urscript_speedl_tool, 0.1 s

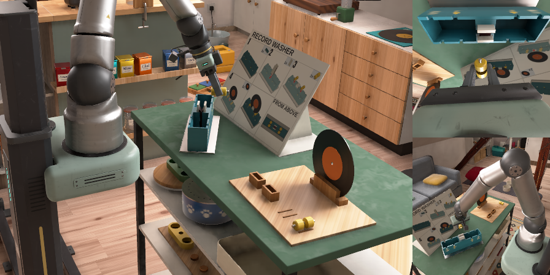R 52 638 1697, 40 92 -1, 0 1 100, 25. Base. Camera 1555, 1 43 91, 100 -2 0

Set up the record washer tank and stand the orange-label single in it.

speedl(in_tool([0.120, 0.188, -0.027, 0.08, -0.01, 0.18]), a=5)
rq_move(255)
set_base([0.000, 0.000, 0.00])
